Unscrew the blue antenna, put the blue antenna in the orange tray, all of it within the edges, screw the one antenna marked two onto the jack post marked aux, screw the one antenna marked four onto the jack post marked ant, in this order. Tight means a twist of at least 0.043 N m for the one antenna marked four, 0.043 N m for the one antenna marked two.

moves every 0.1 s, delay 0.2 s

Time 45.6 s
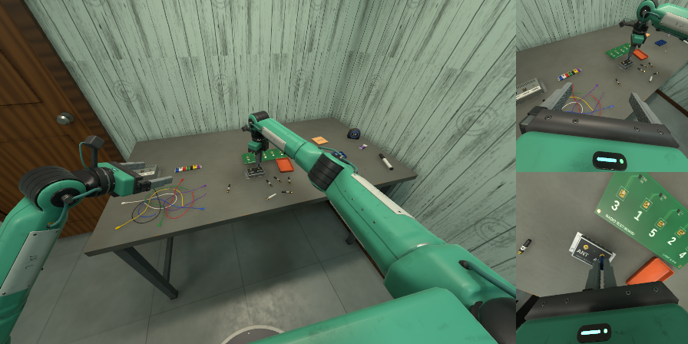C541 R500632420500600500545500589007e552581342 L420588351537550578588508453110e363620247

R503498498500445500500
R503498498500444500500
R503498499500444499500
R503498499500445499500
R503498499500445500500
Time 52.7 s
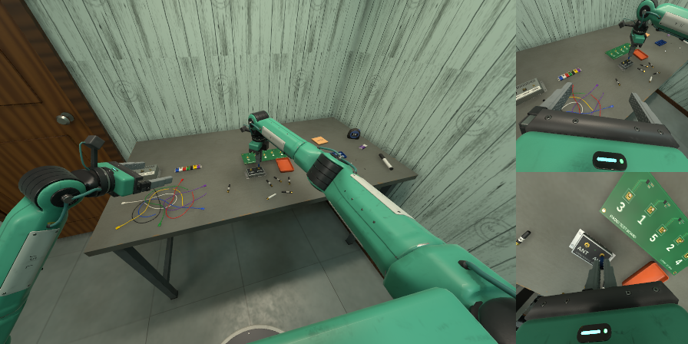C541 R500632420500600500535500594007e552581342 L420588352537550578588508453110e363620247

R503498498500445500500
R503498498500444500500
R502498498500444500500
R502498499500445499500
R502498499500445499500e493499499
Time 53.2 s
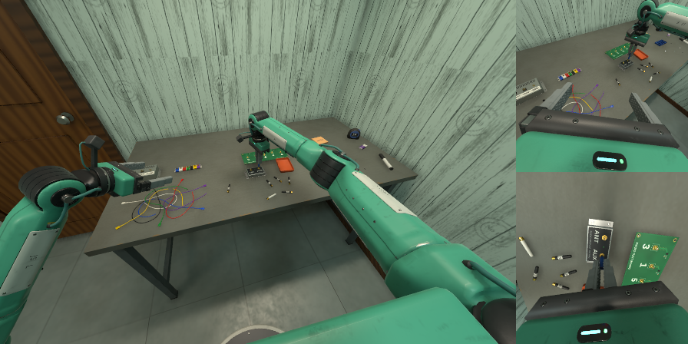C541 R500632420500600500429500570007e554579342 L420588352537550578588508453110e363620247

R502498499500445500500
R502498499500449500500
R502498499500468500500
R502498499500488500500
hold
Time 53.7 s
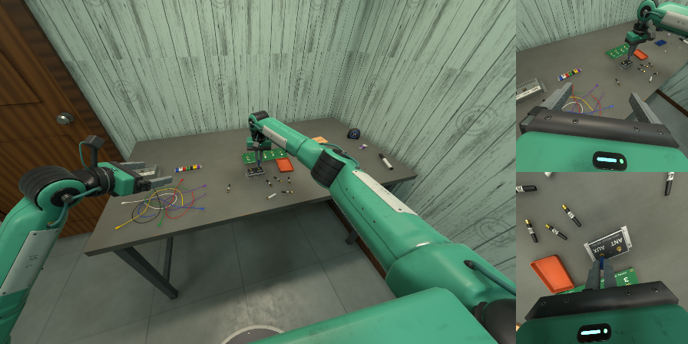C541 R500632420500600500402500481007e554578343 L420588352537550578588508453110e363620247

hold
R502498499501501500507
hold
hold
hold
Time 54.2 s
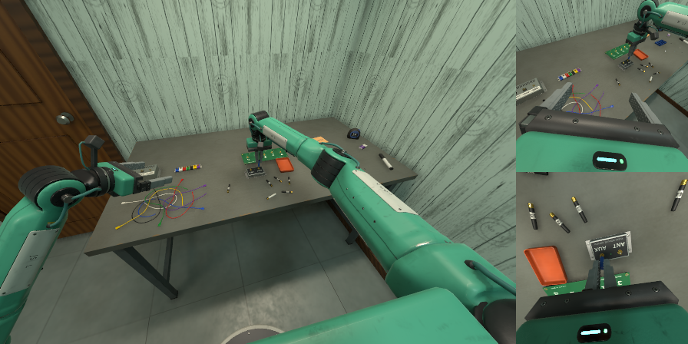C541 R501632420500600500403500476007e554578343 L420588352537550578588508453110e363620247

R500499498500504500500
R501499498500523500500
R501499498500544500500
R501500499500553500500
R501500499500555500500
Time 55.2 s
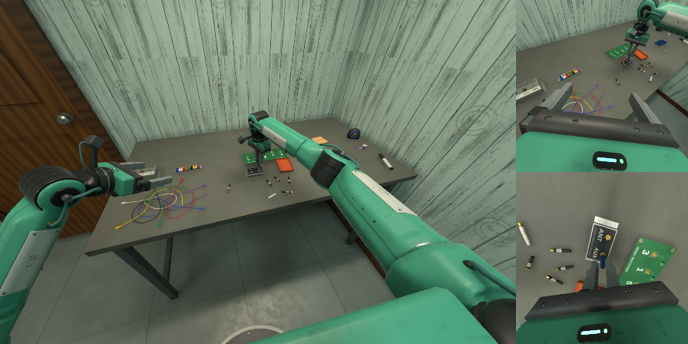C541 R501632420501600500441500581014e553579343 L420588352537550578588508453110e363620247

R501499499500556500500
R501499498500556500500
R501499498501555500500
R501499498501555500500e495506499
R501499499500555500500
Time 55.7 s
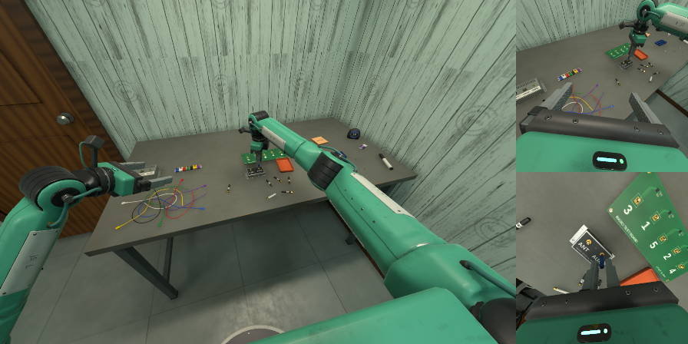C541 R501632420500600499540501592014e552581342 L420588352537550578588508453110e363620247

R501499499500555500500
R501499499500555500500
R501499498500556500500
R501499498500556500500
R501499499500555500500e492504498
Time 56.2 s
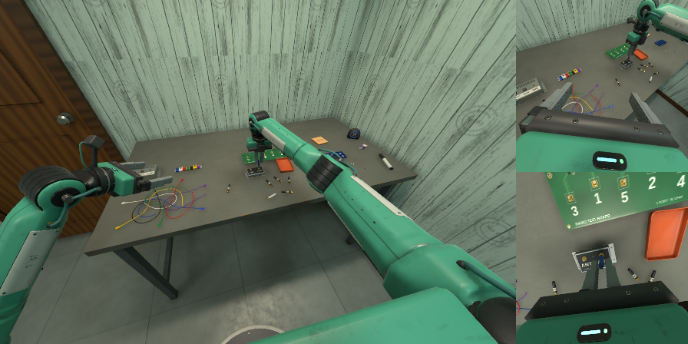C541 R501632420500600500599500512014e551583341 L420588352537550578588508453110e363620247

R501499499500555500500
R500500498500555500500
R501499499500555499500
R501499499500555500500
R501499498500555500500
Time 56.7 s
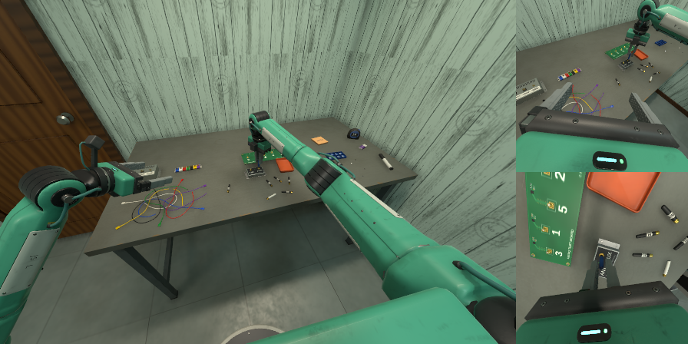C541 R500632420499600500552500415014e549586340 L420588352537550578588508453110e363620247

R502499498500556500500e491504499
R501499499500552500500
R500499498500532500500
R501499498500511500500
hold
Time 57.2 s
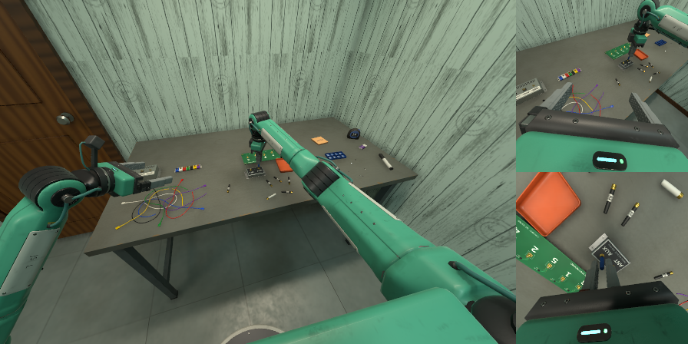C541 R501632420500600501463500407014e548588340 L420588352537550578588508453110e363620247

hold
R501499499500500500492
hold
hold
hold
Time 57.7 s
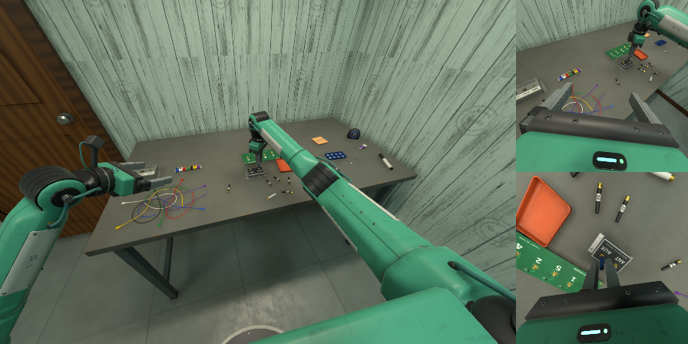C541 R501632420500600500454500411011e548588340 L420588352537550578588508453110e363620247

R501499499500496500500
R501499499500477500500
R501499498500456500500
R501499498500446501500
R501499498500445501500
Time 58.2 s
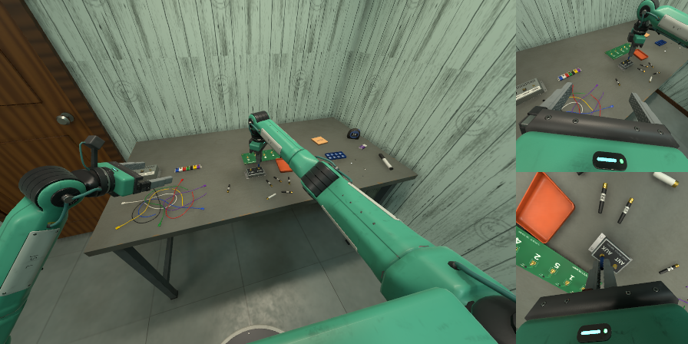C541 R501632420500600500476500403007e548587340 L420588352537550578588508453110e363620247

R501499498500445500500
R501499498500445500500
R501499497500444500500e496496502
R501498497500444500500
R501498497500445500500
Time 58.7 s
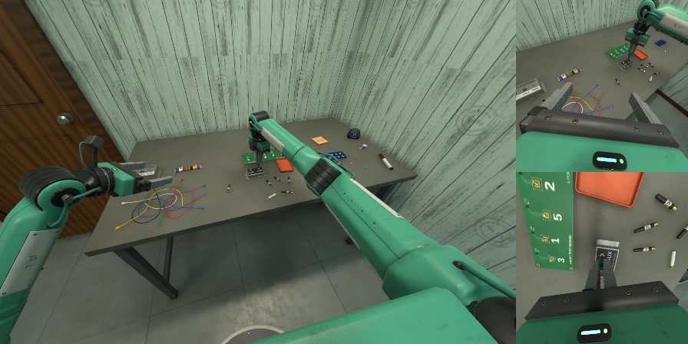C541 R501632420499600500564500423007e550585341 L420588352537550578588508453110e363620247

R501498497500445500500
R501498497500445500500
R502498497500445500500
R502498497499444500500
R502498497499444500500
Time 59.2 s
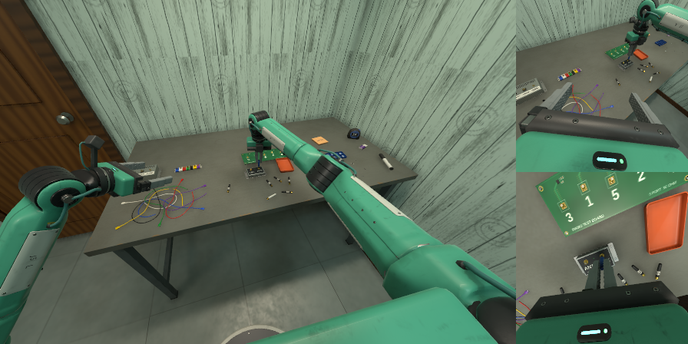C541 R500632420500600500599500517007e551583341 L420588351537550578588508453110e363620247

R502498497500445500500e496498501
R502498498500445500500
R503498498500445500500
R503498498500445500500
R503498498500445500500
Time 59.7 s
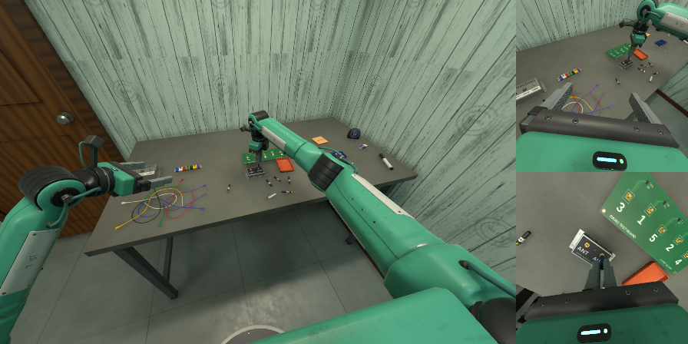C541 R500632420500600500525500597007e552581342 L420588351537550578588508453110e363620247

R503498498500445499500
R503498498500445499500
R503498499500445500500
R502498499500444500500
R502498499500444499500e494498499
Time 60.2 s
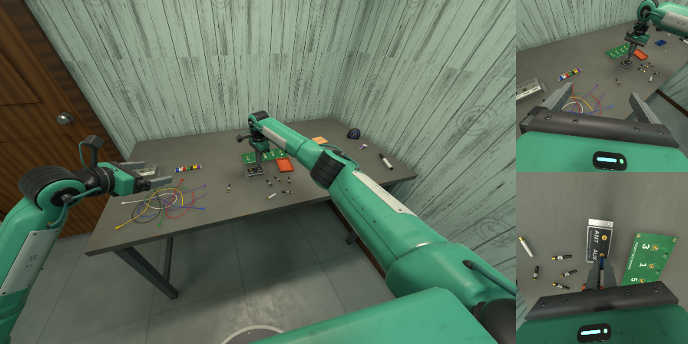C541 R500632420500600500429500571007e554578343 L420588352537550578588508453110e363620247

R502498499500445499500
R502498499500449500500
R502498499500468500500
R502498499500488500500
hold
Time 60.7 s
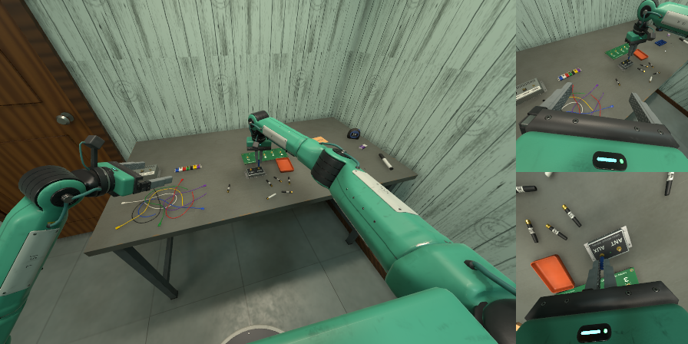C541 R500632420500600500401500487007e554578343 L420588352537550578588508453110e363620247

hold
R502498499500501500508
hold
hold
hold
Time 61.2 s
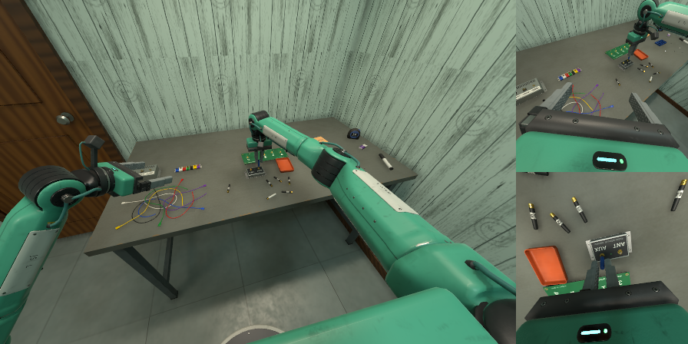C541 R501631420500600500403500477015e554577343 L420588352537550578588508453110e363620247

R500499498500504500500
R500499498500523500500
R501499498500544500500
R501499499500553500500
R501500499500555500500
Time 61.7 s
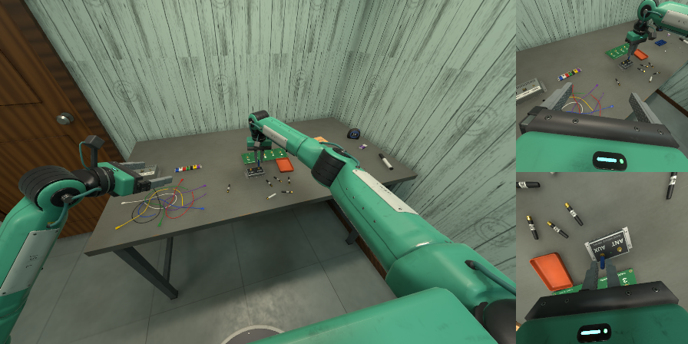C541 R501631420500600500400500500015e554577343 L420588352537550578588508453110e363620247

R501500498500555500500e494506498
R501499498500555500500
R501499498500556500500
R501499499500556499500
R501499499500555500500
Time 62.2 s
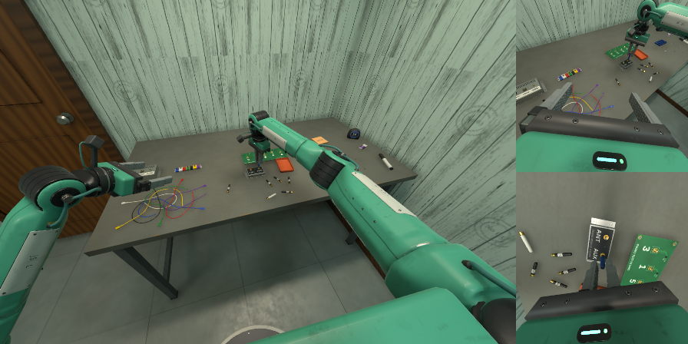C541 R501631420500600500459500591015e553580342 L420588352537550578588508453110e363620247

R501499499500555500500
R502499499500555500500
R501499498500555500500
R501499498500555500500e494506498
R501499498500556500500
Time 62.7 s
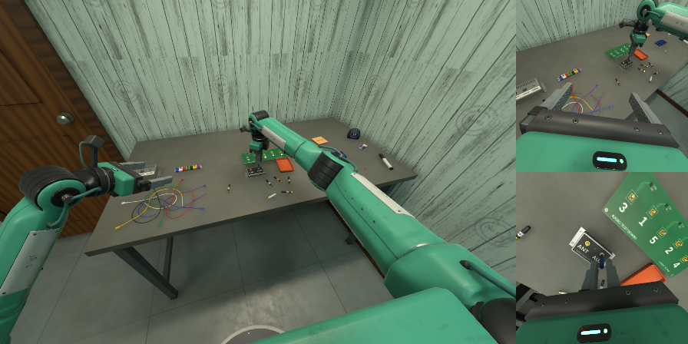C541 R501631420500600499558501582015e552581342 L420588352537550578588508453110e363620247

R501499498500556499500
R501498499500555499500
R501499499500555500500
R500500498500555500500
R501499498500555500500
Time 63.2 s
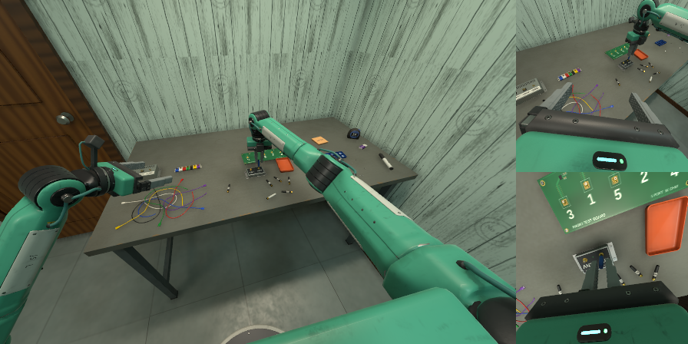C541 R501631420500600499600500501015e551583341 L420588352537550578588508453110e363620248

R501499498500555500500e492506498
R501499499500555500500
R500500499500555499500
R502499499500556499500
R502499498500556500500
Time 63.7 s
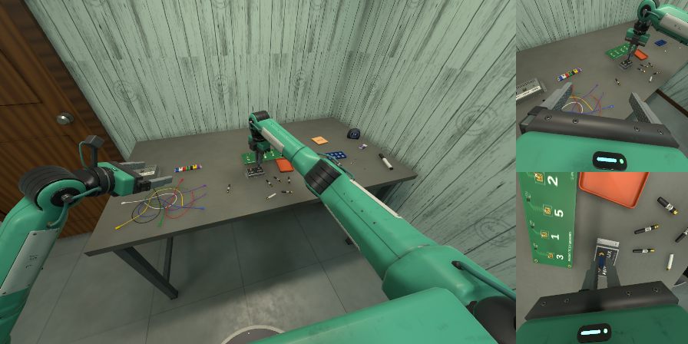C541 R500631420499600500552500415015e550586341 L420588352537550578588508453110e363620247

R502499498500555500500
R501499499500551500500
R500499499500532500500
R500499499500512500500
hold
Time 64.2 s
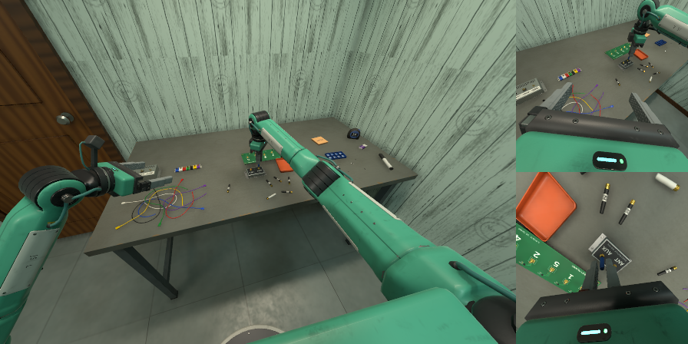C541 R501631420500600500458500409015e548588340 L420588352537550578588508453110e363620247

hold
R502499498500499500492
hold
hold
hold
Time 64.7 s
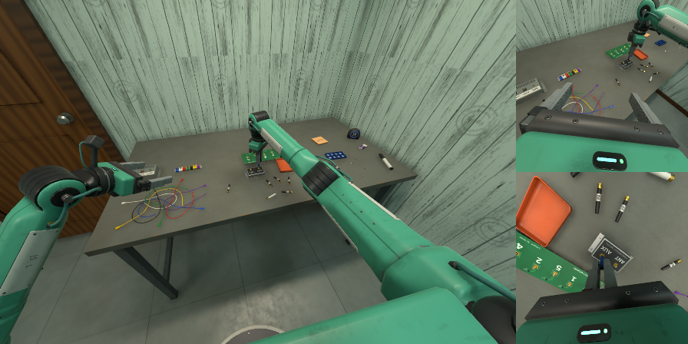C541 R501631420500600500454500411008e548588340 L420588352537550578588508453110e363620247

R501499498500496500497
R501499498500477500500
R501499498500456500500
R501499498500446501500
R501499498500444501500e497496502
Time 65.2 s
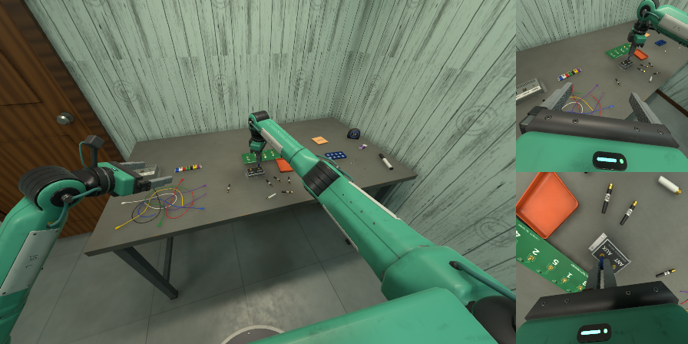C541 R501631420500600500486500401007e549587340 L420588352537550578588508453110e363620247

R501499498500444500500
R501499498500444500500
R501499497500444500500
R501499497500444500500
R501499497500444500500
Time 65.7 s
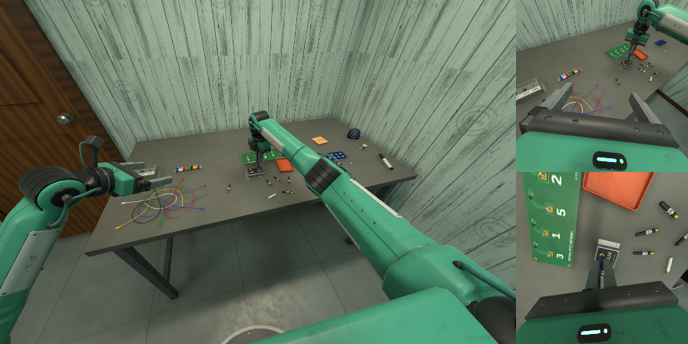C541 R501631420500600500578501438007e550585341 L420588352537550578588508453110e363620247

R501499497499444500500
R501499497499444500500
R502499497500444500500
R502499497500444500500e497498500
R502499497499444500500
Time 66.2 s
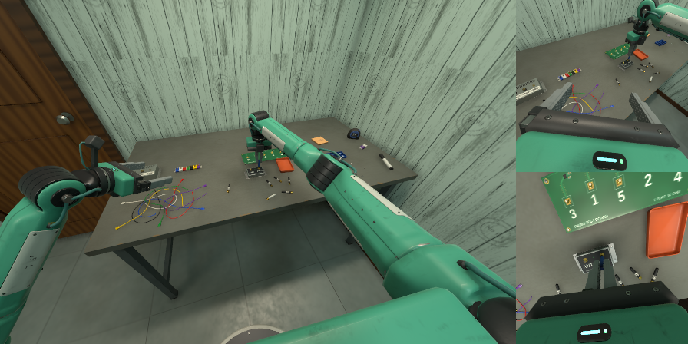C541 R500631420500600500593500536007e552582342 L420588351537550578588508453110e363620247

R502499497499444500500
R502499497500444500500
R503499497500444500500
R503499498499444500500
R503499498499444500500
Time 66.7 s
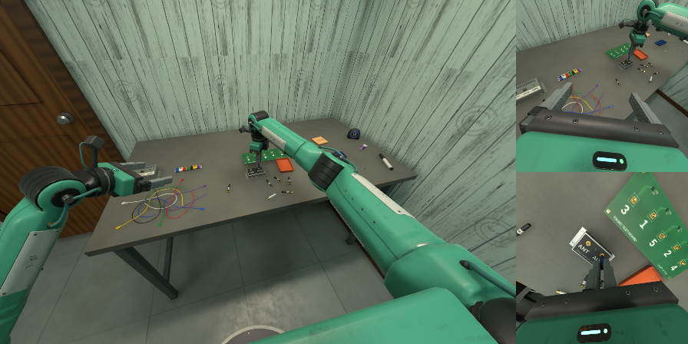C541 R500632420500600500526499597007e552581342 L420588352537550578588508453110e363620247

R503499498500444500500
R503498498500444500500e496499501
R503498499500444499500
R502498499500444499500
R502498499500444500500
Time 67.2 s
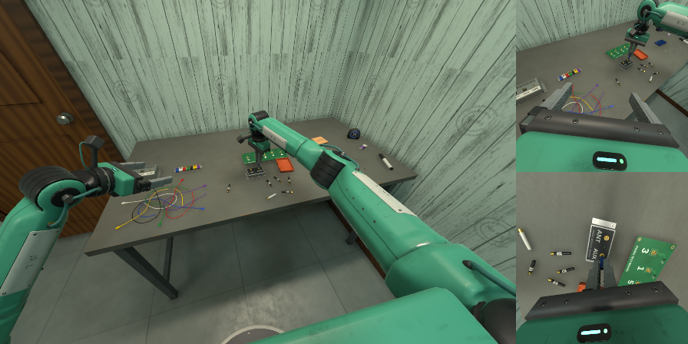C541 R500631420500600500422500563007e553579342 L420588352537550578588508453110e363620247

R502498499500445500500
R502498499500449500500
R502498499500468500500
R502498499500488500500
hold
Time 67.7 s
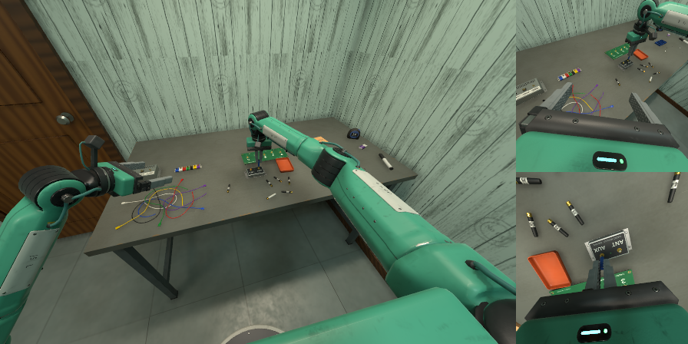C541 R500631420500600500402500481007e554577343 L420588352537550578588508453110e363620248

hold
R502498499500501500508
hold
hold
hold
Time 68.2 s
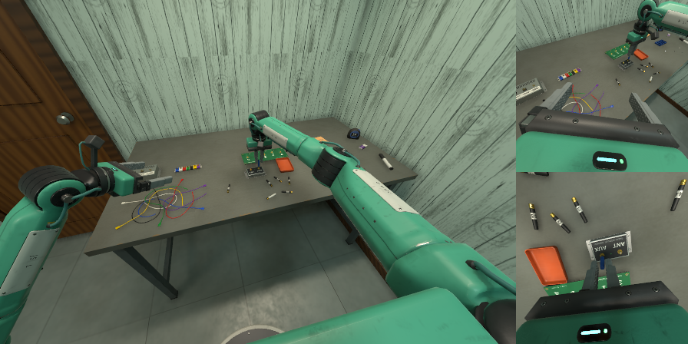C541 R501631420500600500403500477015e554577343 L420588352537550578588508453110e363620247

R500500498500504500500
R500500498500523500500
R501499499500543500500
R501499499500553500500
R501499498500555500500e493505499
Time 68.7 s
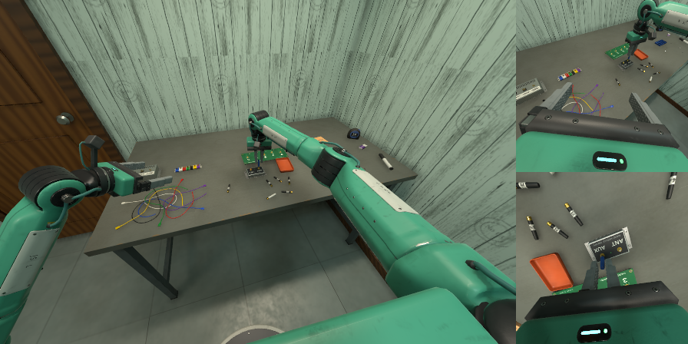C541 R501631420500600500401500510015e554577343 L420588352537550578588508453110e363620247

R501499498500555500500
R501499498500555500500
R501499498500556500500
R501500498500556500500
R501499499500555500500
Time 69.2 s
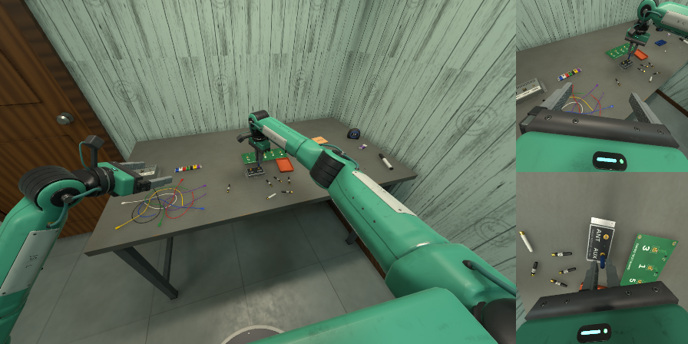C541 R501631420500600500459500591015e553579342 L420588352537550578588508453110e363620247

R501499499500555500500
R501499499500555500500e492505498
R501499498500555500500
R501499498500555499500
R501499499500556499500
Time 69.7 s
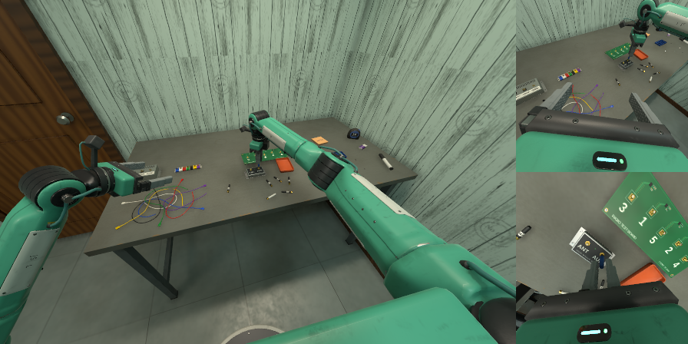C541 R501631420500600499558501582015e552582342 L420588352537550578588508453110e363620247

R501499499500556500500
R501499498500555500500
R501499498500555500500
R501499499500555500500e493505498
R501499499500555500500
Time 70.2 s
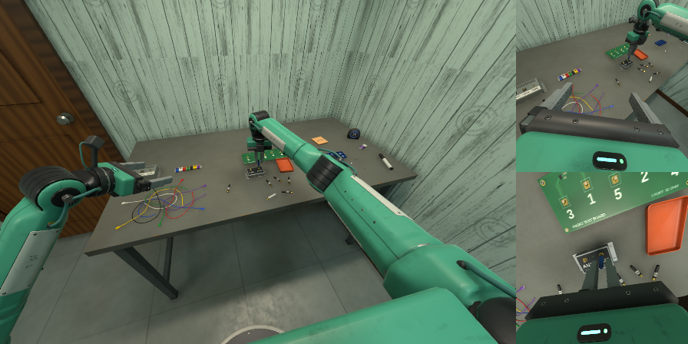C541 R501631420500600499600500491015e551583341 L420588352537550578588508453110e363620247

R500500498500555499500
R501499498500555499500
R501499499500556500500
R502499499500556500500
R501499499500555500500
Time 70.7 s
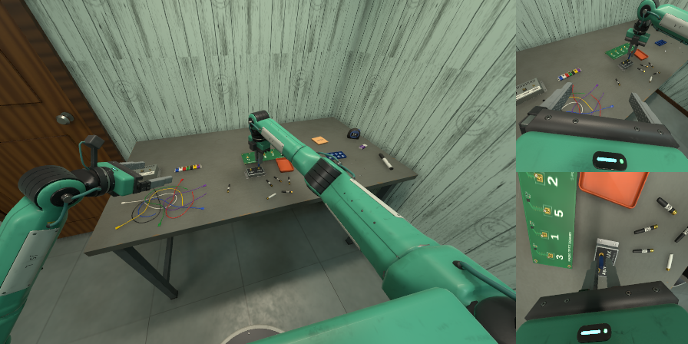C541 R500631420500600500542500409015e550586341 L420588352537550578588508453110e363620248

R501499498500555500500e491504498
R501499498500551500500
R501500498500532500500
R501499499500512500500
hold
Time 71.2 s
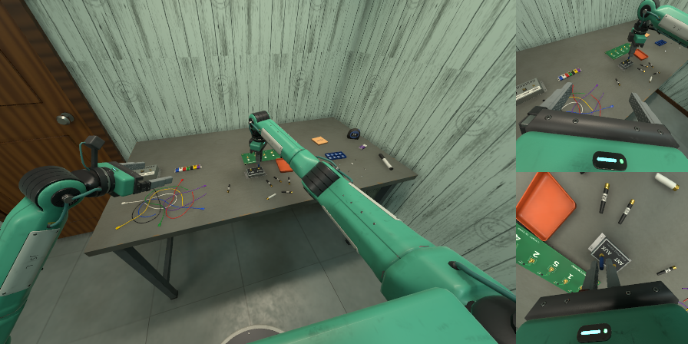C541 R501631420500600500458500409015e548588340 L420588352537550578588508453110e363620247

hold
R501499499500499500497
hold
hold
R501499498500500500497
hold
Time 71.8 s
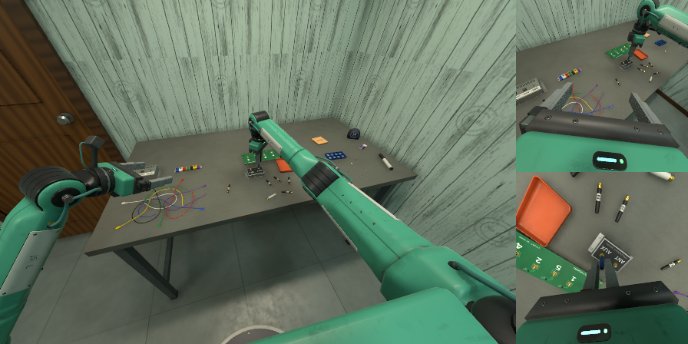C541 R500632420500600500455500411012e547588340 L420588352537550578588508453110e363620247

R501499498500500500497
hold
hold
R501499498500496500500
R501499498500478500500
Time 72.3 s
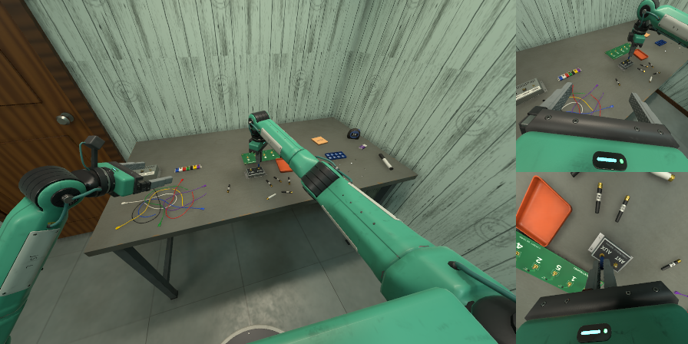C541 R500632420500600500454500411007e548588340 L420588352537550578588508453110e363620247

R501499498500459500500
R501499498500449500500
R501498498500447500500
R501498498500446500500
R501498498500446501500
